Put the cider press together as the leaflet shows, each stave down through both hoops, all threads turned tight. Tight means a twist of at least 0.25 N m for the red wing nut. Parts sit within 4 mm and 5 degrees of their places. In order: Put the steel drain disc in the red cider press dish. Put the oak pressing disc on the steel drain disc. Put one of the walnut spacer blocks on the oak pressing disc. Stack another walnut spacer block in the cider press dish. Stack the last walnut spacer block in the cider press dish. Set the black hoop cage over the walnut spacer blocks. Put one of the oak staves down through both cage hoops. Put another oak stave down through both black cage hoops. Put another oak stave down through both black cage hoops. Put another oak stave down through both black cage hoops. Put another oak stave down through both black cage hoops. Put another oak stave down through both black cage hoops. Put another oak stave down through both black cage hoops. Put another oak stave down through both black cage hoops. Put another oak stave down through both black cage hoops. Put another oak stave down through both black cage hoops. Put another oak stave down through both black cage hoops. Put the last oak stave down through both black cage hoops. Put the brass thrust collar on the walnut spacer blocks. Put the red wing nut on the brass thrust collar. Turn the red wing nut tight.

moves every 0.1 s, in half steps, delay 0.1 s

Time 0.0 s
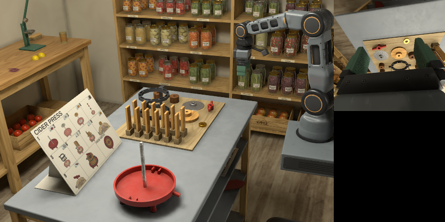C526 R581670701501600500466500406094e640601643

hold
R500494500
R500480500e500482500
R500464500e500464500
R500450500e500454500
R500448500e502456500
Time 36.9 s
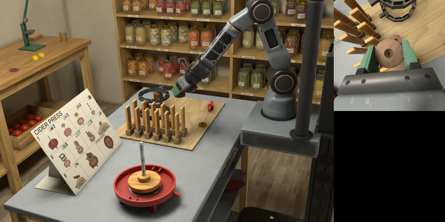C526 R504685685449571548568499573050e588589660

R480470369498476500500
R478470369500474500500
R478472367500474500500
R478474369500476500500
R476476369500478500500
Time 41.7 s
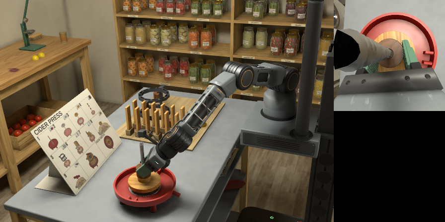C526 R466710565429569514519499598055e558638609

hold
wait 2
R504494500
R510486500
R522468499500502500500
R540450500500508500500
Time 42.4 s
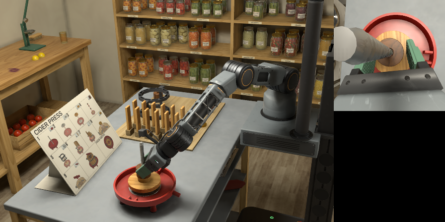C526 R466709565429569514519499598066e559636609

R553428511500522500500
R564416531500540498500
R565414559498558494500
R560418587496570492500
R551430610494578490509
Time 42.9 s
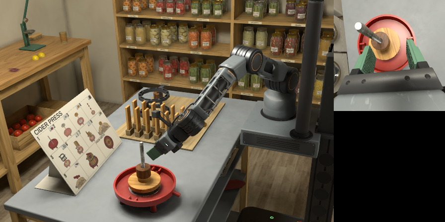C526 R480691571436570531544500590066e567622611

R542440626491586488500
R534454632489590488500
R531460635485594489500
R527466637484598493500
R520474633482600495500
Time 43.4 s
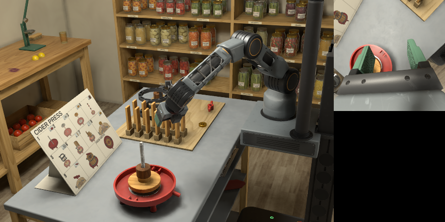C526 R491676602477578558593500536074e567611622

R516480631482602499500
R512482626482602501500
R508484622484602505500
R504488620488600507500
R502492618490600506500
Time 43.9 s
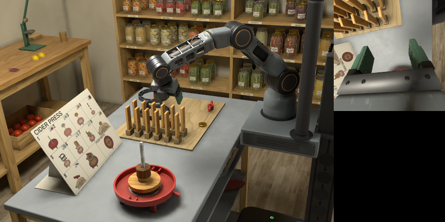C526 R495670635525588542586500449075e562607640

R499494614492602508500
R495496612494602508500
R493498612498602506500
R491500613500600504500
R489502613500600502500
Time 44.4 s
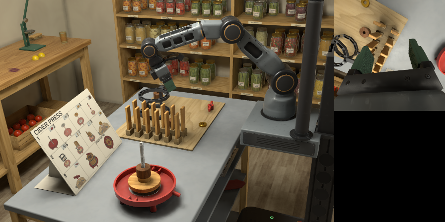C526 R495669664540592504512499401075e559608660

R487504613500602500500
R485506613498600498500
R483510613498600496500
R481512613496602494500
R479514613492600496500
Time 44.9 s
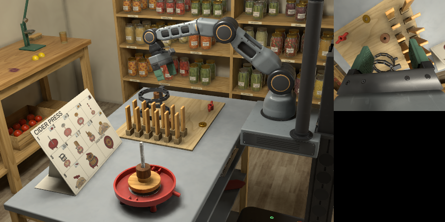C526 R492670694528591470429499430075e557614679

R480516617490602496500
R478520619486602499500
R474526621484602501500
R472530621484600503500
R470534624484598507500
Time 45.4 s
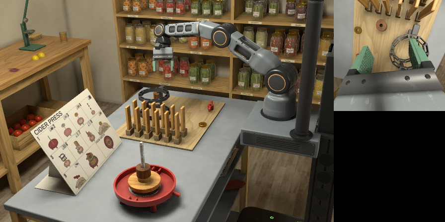C526 R486675724492586450401499514075e558626699

R468540628484598511500
R468548632487598513500
R470558630489596515500
R472566623493592516500
R474580615495588514500
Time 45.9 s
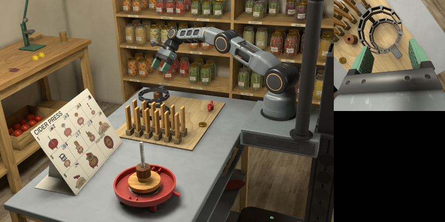C526 R479686757446577466447500585075e564637712

R477594607499584512500
R480606589500578510500
R485612569502570508500
R490598545504556506500
R495576524504540502500
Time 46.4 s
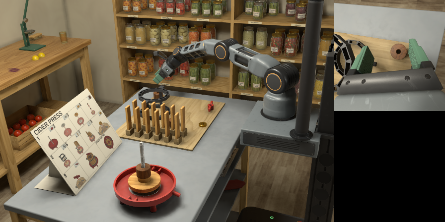C526 R475710783429570510516501599075e563649716

R496542508502522500500
R496520500502508500500
R498506498
hold
hold
